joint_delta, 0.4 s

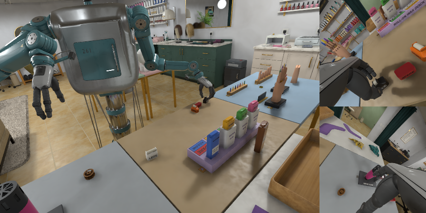R joints 62 30 -66 117 33 -97 70, 462 -97 1100, 0 0 -100, 100 0 0, 96, tips 15 -12 123, 21 106 124, 4 106 125. L joints -30 3 75 89 55 -53 -40, 18 616 840, 1 0 -100, -70 -71 0, 35, tips 16 -23 124, 21 -71 125, 4 -74 125. Torso joints 450. Base. Camera 1006 220 1316, -89 7 -45, 12 99 -10

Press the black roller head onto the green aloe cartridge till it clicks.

R501500501500501499500500 L519503499455505523462502t500501500i500498500m500501500 B500500500
